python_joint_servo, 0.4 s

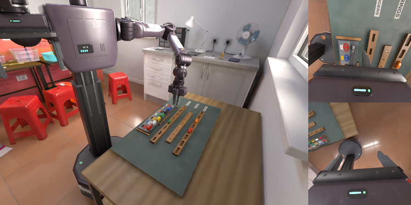R joints -10 138 37 123 -74 49 151, 372 -239 421, 0 0 -100, 0 -100 0, 110. L joints 84 85 -111 110 -64 -10 38, 345 408 70, 0 0 -100, 97 26 0, 14. Torso joints 732. Base. Camera 841 -243 536, -64 58 -50, 66 75 3
right.servo_j([-0.171, 2.407, 0.643, 2.154, -1.284, 0.853, 2.643])
right.gripper.move(0.110)
left.servo_j([1.460, 1.484, -1.945, 1.928, -1.111, -0.172, 0.667])
left.gripper.move(0.014)
torso.move(0.732)
base.move(0.000, 0.000, 0.000)

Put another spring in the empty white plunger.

right.servo_j([-0.166, 2.406, 0.644, 2.155, -1.288, 0.857, 2.642])
left.servo_j([1.555, 1.269, -2.011, 1.643, -1.112, -0.037, 0.628])
torso.move(0.731)
